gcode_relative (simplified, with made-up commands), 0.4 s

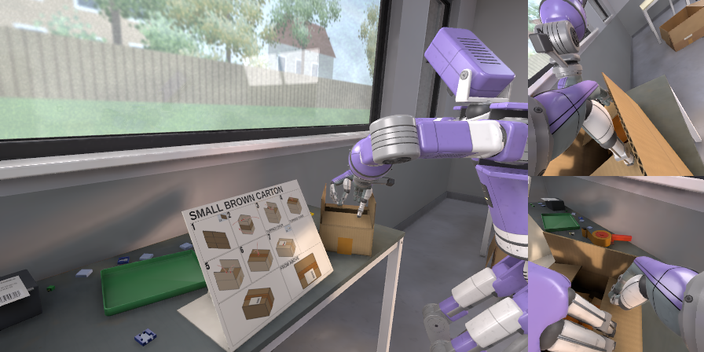R 483 -97 127, -7 38 -92, 100 3 -6, 0, tips 14 43 124, 21 50 125, 4 48 124, -12 49 121. L 401 -45 134, 12 -16 -98, 2 99 -16, 96, tips 14 13 122, 21 -106 124, 4 -106 125, -12 -107 121. Base. Camera 384 1050 477, 34 -92 -22, -94 -35 2

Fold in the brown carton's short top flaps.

T1 G91 G1 X-1.0 Y-5.5 Z6.5 A-1.4 B-0.2 C0.1 S0.0
T1 M100 (thumb) 1.7 9.6 -8.9
T1 M100 (index) -0.3 -6.5 -4.6
T1 M100 (middle) 0.9 -3.1 -3.1
T2 G91 G1 X1.3 Y-5.3 Z-29.3 A7.4 B-0.2 C1.0 S84.5
T2 M100 (thumb) 0.8 -1.2 0.6
